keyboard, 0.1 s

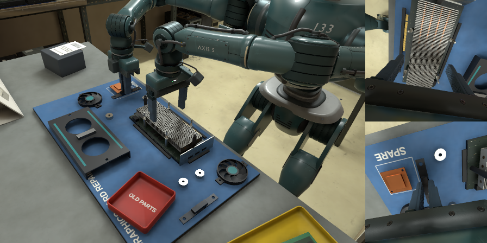R -162 490 768, 0 100 0, 65 0 -76, 11. L -18 453 610, 0 100 0, -76 0 -64, 88. Base. Camera 544, 3 63 78, 100 -5 0

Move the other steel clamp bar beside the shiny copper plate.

R> f6 x11 L> f8
